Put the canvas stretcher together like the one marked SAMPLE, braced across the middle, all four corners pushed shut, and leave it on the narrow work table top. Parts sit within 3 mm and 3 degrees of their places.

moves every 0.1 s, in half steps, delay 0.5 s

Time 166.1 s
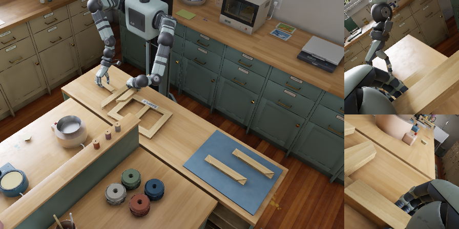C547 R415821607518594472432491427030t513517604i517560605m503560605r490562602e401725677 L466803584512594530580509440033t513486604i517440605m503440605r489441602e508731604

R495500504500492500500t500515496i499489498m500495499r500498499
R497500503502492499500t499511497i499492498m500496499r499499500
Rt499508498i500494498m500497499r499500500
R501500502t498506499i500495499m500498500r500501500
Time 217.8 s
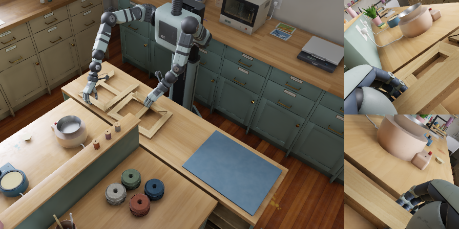C547 R403822571520594474440491420034t513516604i518563605m504563605r489563602e423737660 L487805556469594513559508580034t513487605i518440605m503439605r489439602e537699592

Lt500492499
Lt500493499i500504499
Li500503500
Lt500494500
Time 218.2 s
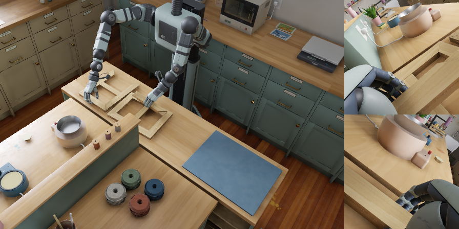C547 R405822572520594474440491421034t513516604i518563605m504563605r489563602e422735661 L487805556469594513559508580034t513486604i518440605m504439605r489439602e537699592

Rt500507499i500495500m500498500
R504500505t500501500i500499500m500499500r500499500
Rt500499500i500501500m500501500r500501500 Lt501495499
R503498503 Lt501496499i500502499m500501499
R503496503t500499500i500501500m500501500r500501500 L498498507m500501500
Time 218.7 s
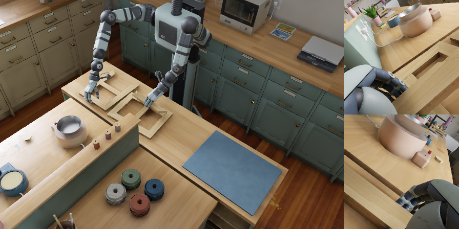C547 R405822573520594474440491421034t513517604i518563605m504563605r489563602e422735661 L487805556469594513559508580034t513486605i518439605m504439605r489439602e537699592

R503490503t500499500i500501500m500501500r500501500 L493498522t500496500
R500478503t500496500i500504500m500504500r500504500 L482500544t500493499i500504500
R500458503t500494500i500505500m500505500r500505500 L469502574t500488498i500506499m500503499r500502500
R507444499i500504500r500505500 L460504598
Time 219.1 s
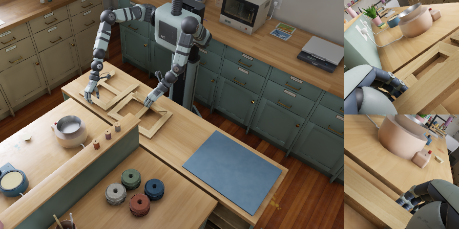C547 R405822573520594474440491421036t513515604i518564605m504564605r489564602e422735661 L487805556469594513559508580035t513487605i518440606m504439605r489439602e537699592

R522442492t500497500 L452504613t500491499
R543452476500502500500 L450504617t500493499i500504499
R571470457500504500500 L450506617t500494500m500502500e442498574
R586486447500504500500 L453506614e461504549
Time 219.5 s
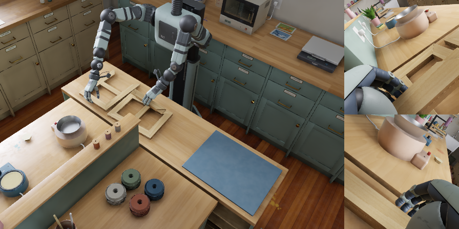C547 R405817573520595474440492421043t513512604i518568605m504568605r489567602e422732662 L483805564469594513559509580034t514486605i518439606m504439606r489440602e533698596

R583496450500504500500 L455504607e468510533
R564498464500504500500 L463502592t500494499i499503500e468514525
R537500482 L472500569t500495499i499502500m500501499e478516511
R515498493 L483498541e489512502
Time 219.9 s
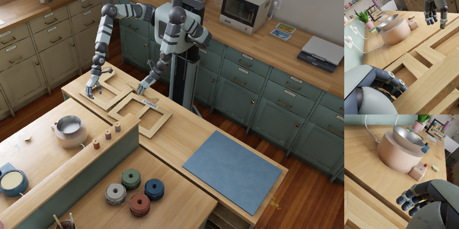C547 R411808569520594474439491421048t512509604i518570605m504570605r489570602e425726661 L474806585470595512559509580034t514486605i518440605m504440605r489440602e522696608

L493500519t499496500i500502500e496508495
Lt499494500i500503500
Lt500492499i500504499
Lt500493499
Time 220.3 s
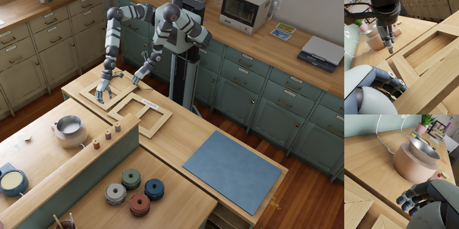C547 R426807560520594474437492423048t513509604i518570605m504570605r489570602e434726653 L465807606470595512559508580035t514487605i518440605m504440606r489440602e514697617

Lt500494499i500503499
Lt500495499
Lt500493499
Lt500491499i500504500r501502499
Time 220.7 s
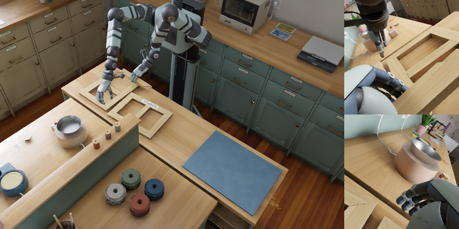C547 R427807559520594473437492423048t513509604i518570605m504570605r489570602e435726652 L463808609470595512559508580035t513487605i517440606m504440605r489440602e512699618

Lt500489499i500505500m500502500
L501498502i500505499
Lt500492499r500501500
Lt500495499i500503499
Lm500501500e503506479
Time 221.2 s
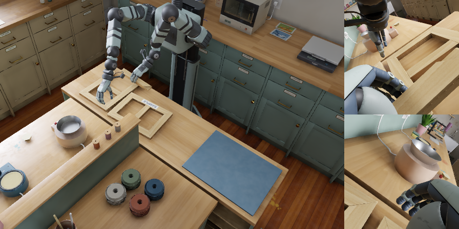C547 R427807559520594473437492423048t513509604i518570605m504570605r489570602e435726652 L464807609470595512559508580035t513487605i517440605m504440605r489440602e512699618

Lt500496500i500502500e509512458
R503498500 Lt500495500e511516451
Lt500494500i500503500
Lt500494499
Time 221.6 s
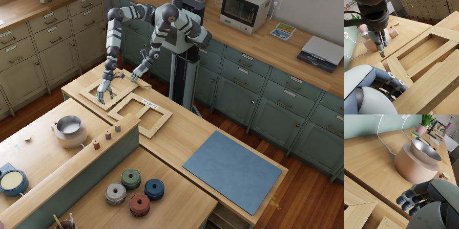C547 R427807559520594473437492423048t513509604i518570605m504570605r489570602e435726652 L463807609470595512559508580034t514486605i517440605m504440605r490440602e512699618

Lt500495499
Lt500496499i500502499
L501498502
Lt500496500
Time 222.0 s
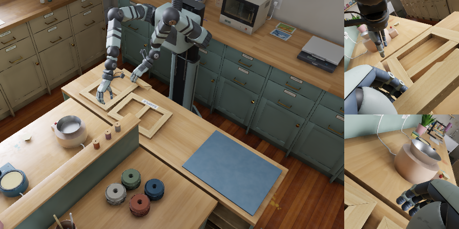C547 R427807559520594473437492423048t513509604i518570605m504570605r489570602e435726652 L463807609470595512559508580035t513487605i517439606m504440606r489440602e514701612

Lt500493500i500503500 B498494500
Lt500490499i500505499m500502499 B495481500
L500498506500498500500t500489498 B491466501
Lt500492499i500504499 B488456501
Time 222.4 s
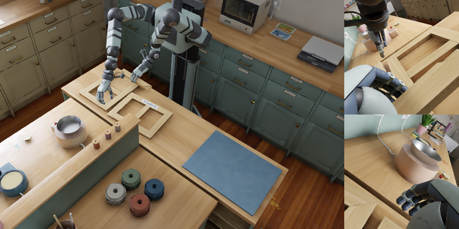C547 R427807559520594473437492423048t513509604i518570605m504570605r489570602e435726652 L463807609470595512559508580035t513487604i517440605m504440606r489440602e514701611

Lt500494499 B487452501
B488457501
B491468501
Lt500492499 B496485500
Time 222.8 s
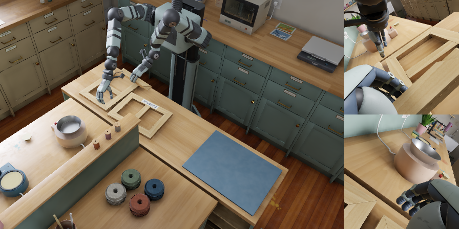C547 R426808561520595474437492423048t513509604i518570605m504570605r489570602e433726654 L462808610469594513559508580034t514487605i517439605m504440606r489440602e512701614

Lt500491499
Lt500490499i500505500
hold
Lt500492499
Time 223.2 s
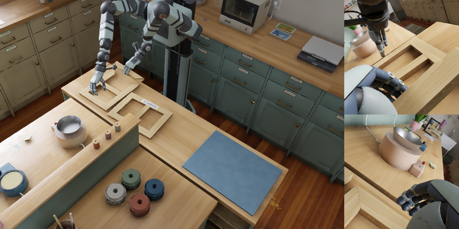C547 R413807579520594473437491423048t512509604i518570605m504570605r489570602e421726670 L449807628470595512558509581034t514487605i517440605m504440605r489440602e500701630

Lt500493499i500504499
Lt500495499i500503499m500501500
hold
Lt500496500i500502500
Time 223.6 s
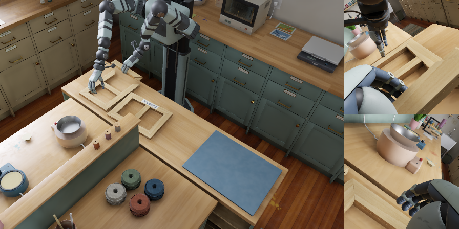C547 R412808580520594474437492423048t513509604i518570605m504570605r489570602e420726672 L448808629469594512558508581034t514486605i517439605m504440605r489440602e499701632

Lt500494500i500503500
Lt500492499i500504499
R498500501 L502500506t500493499
R495502497 L505506509500502500500t500494499i500503499
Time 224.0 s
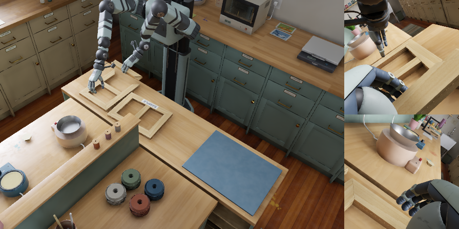C547 R411807581520594473437492423048t513509604i518570605m504570605r489570602e419726673 L447807631470595512558508581034t514487605i517440606m504440605r489440602e498701633

R491510489 L510516512500504500500t500495500
R483520477500502500500 L518528518500506500500t500494500e484530482
R479530473 L520538523500506500500t500492499i500504500m500502500e480548467
R482536476500502500500 L517544520500506500500t500493499e477558464
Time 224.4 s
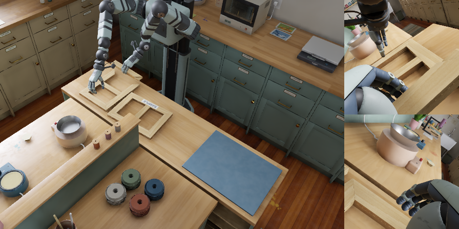C547 R412807580520594474437492423048t513509604i518570605m504570605r489570602e419726673 L448807630470594512558508581035t514487605i517440606m504439605r489440602e498701633

R487538485 L513544515t500494499i500503500e479560466
R495536494 L508538509t500495499m500501499e487558464
R498528501 L504530505t500496499e495548467
R503516503 L503518503t500496500e499528480
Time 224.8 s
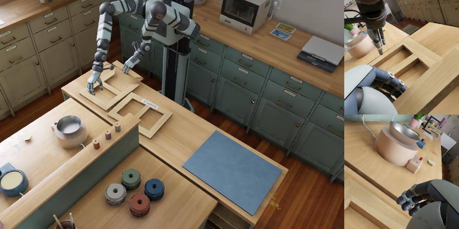C547 R409810578520594474437492423048t513509604i518570605m504570605r489570602e420730671 L450811633470594513560508579035t514487605i517440605m504439605r489440602e496704632

R503506503 Li500502499e501514489
L503502503t500493499i500503499
Lt500493499
Lt500493499i500504499
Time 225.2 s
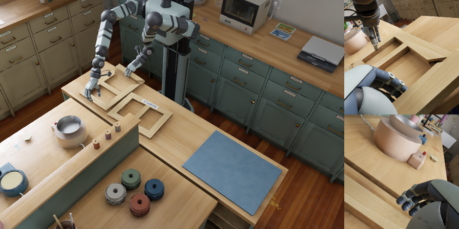C547 R406819574520594474436492423048t513509604i518570605m504570605r489570602e422740667 L452821636470594514563508578035t514487605i518439606m504440605r489440602e491718623

Lt500491499i500505499m500502500
L501500502t500489499i500506499m500503500
R501498502
L498500501t500490499
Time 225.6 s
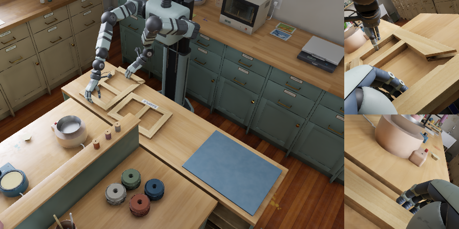C547 R406820574520594473436492423048t513509604i518570605m504570605r489570602e422741667 L452822636470594514563508578035t514487605i518439605m504440605r489440602e491719622

L496500498500502500500t500492499m500502500
L492500494t500493500i500504500m500501500
L488500486t500495500i500503500
L487500482
L485500479t499496499i500502499
L485500479
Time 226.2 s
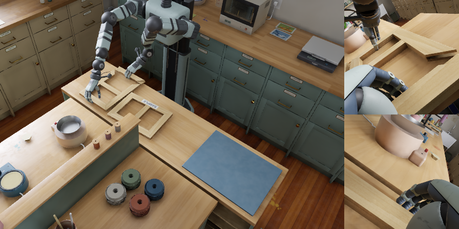C547 R406820574520594473436492423048t513509604i518570605m504570605r489570602e422741667 L452822636470595514563508577034t514486605i518440605m504440605r489441602e491719622

L486500480
L492500491t499494499i500503499
L497498497t499492499i500505499m500502499r500501500
Lt500490499i500506499
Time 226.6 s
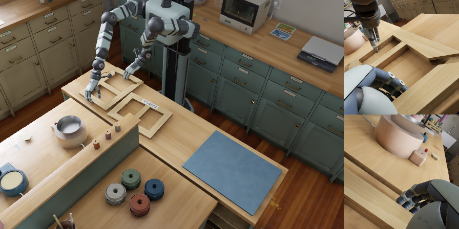C547 R406820574520594473436492423048t513509604i518570605m504570605r489570602e422741667 L449822632471595515564508577037t514490605i518441605m504440606r490442602e495719618

Lt500492499i500505499
Li500504500
hold
R503498503 L500500503
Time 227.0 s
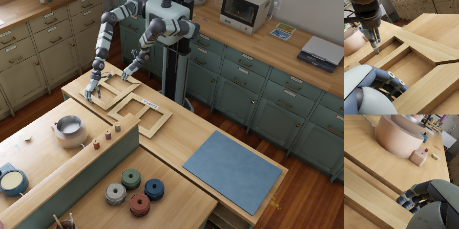C547 R406820574520594474436492423048t513509604i518570605m504570605r489570602e422741667 L447822629471594514563508577035t514488604i518440605m504440606r490442602e496719617

R504498505 L498500501t500493500i500503500m500501500
R504498505 L496500498t501494500
R505498506 L495500494
R505498506 L493500492
R504498507m499499500 L493498492t500495499i499502499
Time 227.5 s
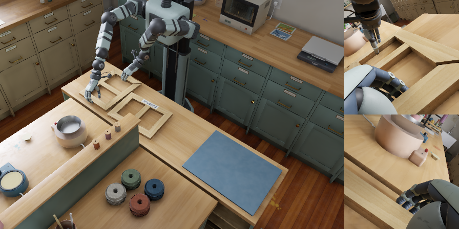C547 R406820574520594473436492423048t513509604i518570605m504570605r489570602e422741667 L447822629470594514563508577034t514487604i518440606m504441605r490441602e496719616

L496498495
R504500505 L496500495t499495500m499500500
Lt500492500i500501500
Ri500498500r500498500 Lt499487499i500503500m500501500
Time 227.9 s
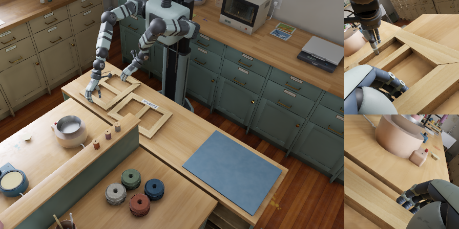C547 R407820574520594473436492423048t513509604i518570605m504570605r489570602e421740667 L445822628471594514563508577035t514488605i518440606m504441605r490442602e497719616

Rm500497500r500497500 L500500500498500501500t499483498i500505499m500502499r500501500
Ri500497500
Rm500496499r501496501 Lt499487498i500503499
Rt500496500i499500500m500500499r501500501 Lt499492499i500502499m501500500
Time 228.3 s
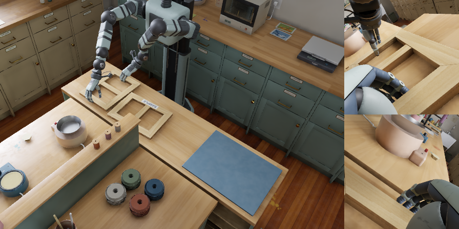C547 R407820575520594473436491424050t513509604i518571605m503571605r489572602e421740668 L445822627471594515563508577036t514491605i517442605m503441605r490443602e497719615

R503498503t500493500i499505500m501504499r501504501 L500498500t500499500i500501500m500500501r500499500
Rt500490500i499510500m501509500r500509500 L500496500t500501500i500499500m500499500
R501496502t500489500i500513500m501512500r500511499 L501496502
R500492500i501508500m500509500 L503494503t500501500i500499500m500498500r500498500
R500488500i501502500m500504500 L501488504t500501500i500498500m500498500
R501478502r500501500 L503478503t500504500i500496500m500495500r500495500
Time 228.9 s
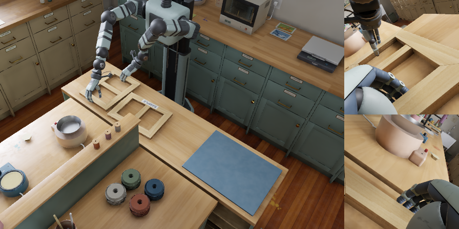C547 R407820575520594473436492423052t512508605i517572605m503572605r490572603e421740668 L445822627471594514564508577035t514490605i517443605m504442605r490443602e497719615

R502460506 L503462503t500506500i500489500m500489500r500489500
R502444517 L509444498t499508499i500486500m500486500r500488500
R500436540 L520428486t499509499i500485500m500486500r500486500
R499436567 L534422469t499510500i500487500m500487500r500486500
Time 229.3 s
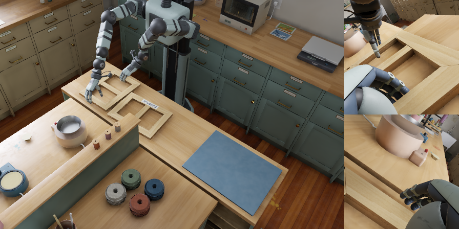C547 R407819575520594473436492423076t512496605i517584606m504584605r490583602e421740668 L445822627470594514563509577038t514492605i517441605m503441605r490442602e497719616

R498440593 L552424450t499508500i500490500m500490500r500488500
R499446609 L561430439t500504500
R499452609 L557444443t500499500
R500458595 L543460458
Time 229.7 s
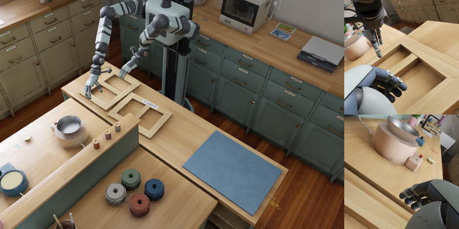C547 R407811577520594473436492424075t512495605i518583606m504584605r490584602e420733669 L446813626470594514563509577056t514498604i517429605m503429605r490431602e501712617

R499470569 L525478476t500498500
R498484541 L509492492
R499494517
hold
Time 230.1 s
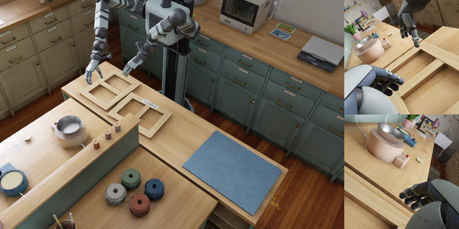C547 R406799596519594473436491424075t512495605i518583606m504584605r490584602e413716684 L456797616470594514563509577077t513507604i517417605m503418605r489417602e523700612

hold
hold
L503498503
hold
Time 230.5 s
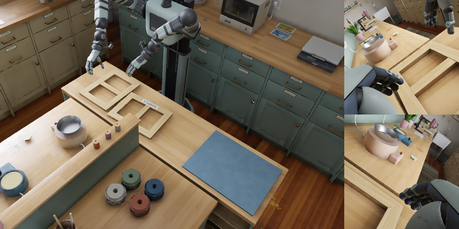C547 R405793609520594473436492424075t512495605i518583606m504584605r490584602e409707697 L460793611470594514564509577075t513504604i517417605m503417605r489417602e536699609

L501498502
hold
hold
hold
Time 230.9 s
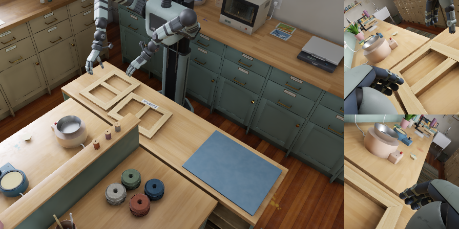C547 R405793609520594473436492424075t512495605i518583606m504584605r490584602e409707698 L460794611470594514564509577074t513504604i517417605m503417605r489417602e536699609

hold
hold
hold
hold
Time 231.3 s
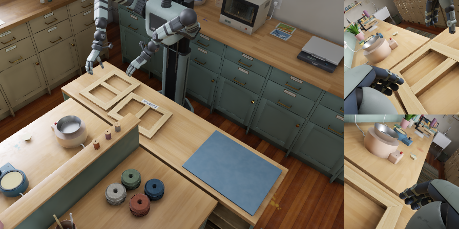C547 R405793609520594473436492424075t512495605i518583606m504584605r490584602e409707697 L460793611470594514564509577075t513504604i517417605m503417605r489417602e536699609

hold
hold
hold
hold
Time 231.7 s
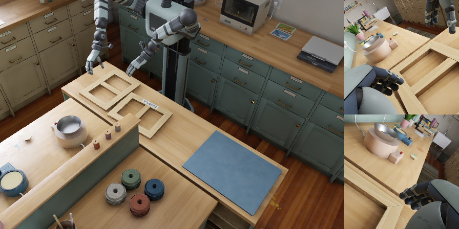C547 R405793609520594473436492424075t512495605i518583606m504584605r490584602e409707697 L460793611470594514563509577075t513504604i517417605m503417605r489417602e536699609

done
